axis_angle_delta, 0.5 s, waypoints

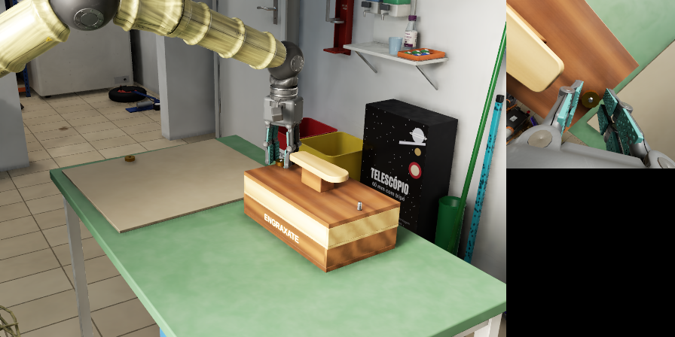R 895 -359 135, -1 0 -100, -58 82 1, 38. Camera 291 -1533 633, 38 85 -37, 91 -41 0

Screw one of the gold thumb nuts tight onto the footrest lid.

position: 0.0 0.0 -0.1; rotation: 0.01 0.01 1.00 60.9
